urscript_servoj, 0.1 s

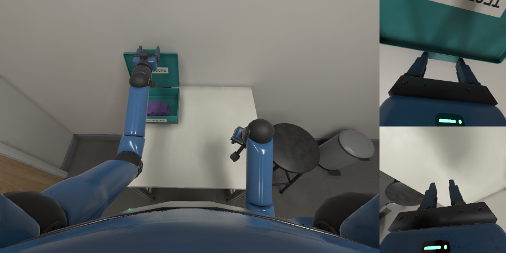R joints -2 -8 135 0 -111 30, 401 -205 936, 27 1 -96, 45 88 14, 32. L joints -3 25 83 -3 -23 2, 802 188 1085, 100 -3 -9, 3 100 0, 70. Torso joints 690. Base. Head 0 60. Camera 97 0 1600, 50 0 -87, 0 -100 0
servoj([-0.0341, -0.1478, 2.3594, -0.0019, -1.9342, 0.5211]) # right
rq_move(169) # right
servoj([-0.0446, 0.4384, 1.4489, -0.0470, -0.4081, 0.0429]) # left
rq_move(66) # left
set_torso([0.690])
set_base([0.000, 0.000, 0.0000])
set_head([0.0016, 1.0473])

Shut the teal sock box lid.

servoj([-0.0370, -0.1488, 2.3619, -0.0034, -1.9351, 0.5231]) # right
servoj([-0.0421, 0.3874, 1.5327, -0.0339, -0.4406, 0.0302]) # left
rq_move(79) # left
set_base([0.000, 0.000, 0.0002])
